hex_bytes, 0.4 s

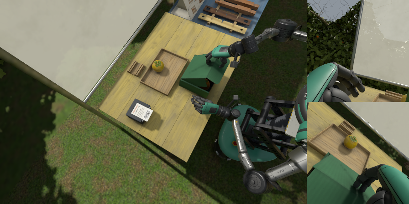R 263 797 491, 4 100 -3, -85 5 52, 50, tips 15 14 124, 24 79 125, 6 79 125, -10 40 66, -21 39 59. L 160 893 332, -62 37 69, 73 60 33, 18, tips 15 -30 124, 24 -64 125, 6 -63 125, -10 -40 66, -21 -39 60. Base. Camera 1809, -9 94 33, 100 10 0

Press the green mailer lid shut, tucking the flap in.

7FF7C88AE3F58087F97A980C8027FF8008008008008008008008008008008008004BE4A59527F5608B65CF7800800800800800800800800800800800800800800800800800800
